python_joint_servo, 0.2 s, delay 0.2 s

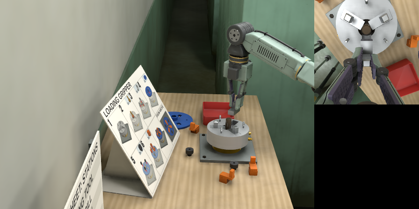R joints -90 112 66 103 -118 -107 -100, 585 232 1024, 0 0 -100, 98 -21 0, 13. Torso joints 586. Base. Camera 291 1678 1656, 34 -85 -40, -93 -38 0
arm.servo_j([-1.569, 1.949, 1.148, 1.797, -2.053, -1.869, -1.739])
arm.gripper.move(0.013)
torso.move(0.586)
base.move(0.000, 0.000, 0.000)

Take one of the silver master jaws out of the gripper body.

arm.servo_j([-1.500, 1.961, 1.154, 1.760, -2.049, -1.879, -1.704])
arm.gripper.move(0.007)
